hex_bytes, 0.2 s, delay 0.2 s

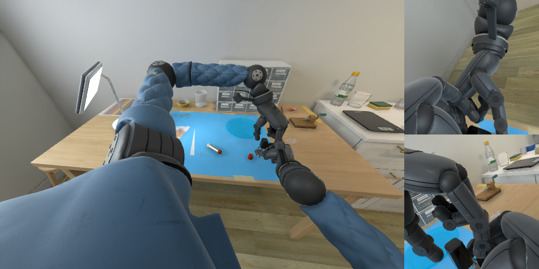R 226 359 355, -40 54 74, 88 0 47, 23, tips 18 26 124, 25 66 124, 6 65 124, -14 43 56. L 225 319 362, -1 100 0, -69 -1 72, 24, tips 17 -18 124, 26 -74 125, 6 -44 75, -13 -40 67. Camera 472, 0 62 78, 100 0 0

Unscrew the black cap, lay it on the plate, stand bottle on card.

8008017FF800800800E9780080080080080080080080080080080080080B7EA7FC7FE802C89BF8800800800800800800800800800800800800
